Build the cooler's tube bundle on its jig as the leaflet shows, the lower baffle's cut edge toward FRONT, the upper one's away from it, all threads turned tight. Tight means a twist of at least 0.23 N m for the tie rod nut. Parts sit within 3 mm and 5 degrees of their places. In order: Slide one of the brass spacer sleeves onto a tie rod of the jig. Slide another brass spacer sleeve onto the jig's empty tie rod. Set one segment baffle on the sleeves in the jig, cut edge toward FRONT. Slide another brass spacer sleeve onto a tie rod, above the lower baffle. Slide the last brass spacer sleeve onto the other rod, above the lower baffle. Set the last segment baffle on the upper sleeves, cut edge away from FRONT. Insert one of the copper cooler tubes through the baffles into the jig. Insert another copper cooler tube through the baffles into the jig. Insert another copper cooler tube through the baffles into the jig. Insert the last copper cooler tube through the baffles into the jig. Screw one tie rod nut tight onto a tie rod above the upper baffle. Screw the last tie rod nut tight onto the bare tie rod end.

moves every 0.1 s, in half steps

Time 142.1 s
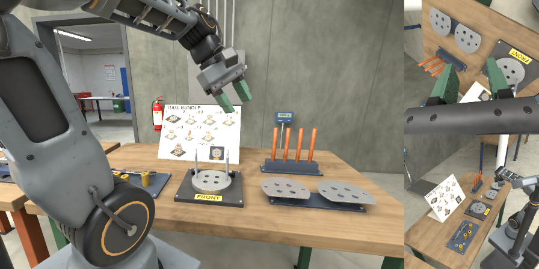C517 R518516360549587502417548470044e444475290

R434550555568552538500
R434548550560554542500
R432548548554556547500
R431548545549558551500
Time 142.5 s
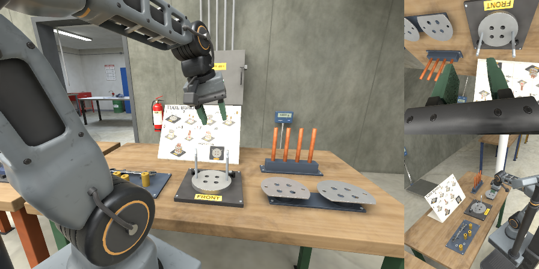C517 R504527370527593526405521524044e444476287

R430548541542562553500
R431548539534562557500
R432546537529562560500
R430546534524564562500
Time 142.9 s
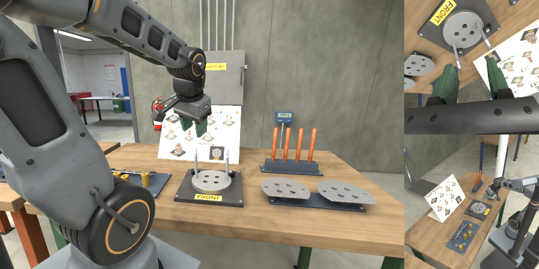C517 R490537379505591542427475563044e444476286

R431544533518564562500
R431544533513564565500
R431544531507564565500
R432546529500564565500
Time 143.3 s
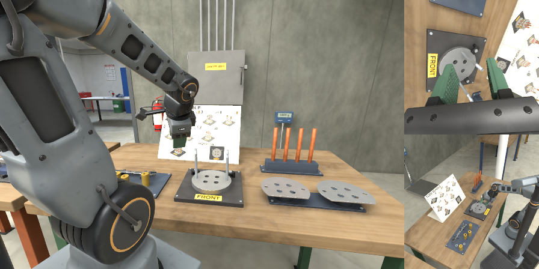C517 R476546386486585551481447583044e447475288

R431546526496564566500
R431546526490564566500
R431546524484564564500
R431548524478562562500
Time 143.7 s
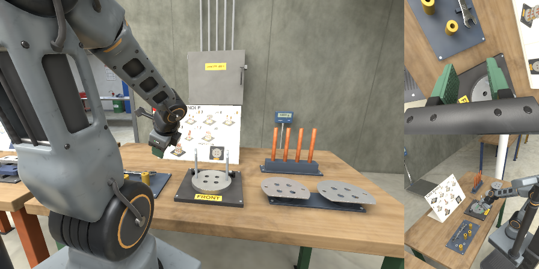C517 R461556391472579555543460581044e453473293

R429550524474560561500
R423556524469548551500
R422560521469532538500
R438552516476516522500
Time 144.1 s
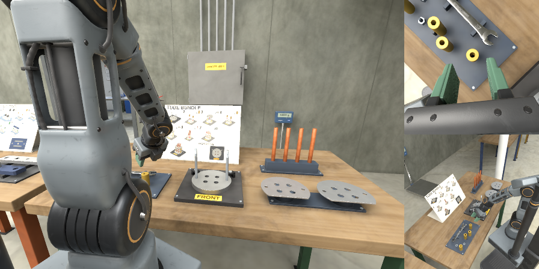C517 R446568396462579548574495567044e457472308

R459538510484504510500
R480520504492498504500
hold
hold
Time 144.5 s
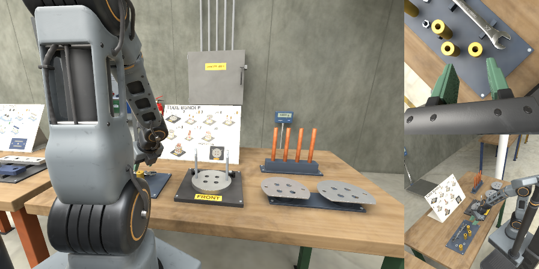C517 R442572397460580544574500567044e458472315

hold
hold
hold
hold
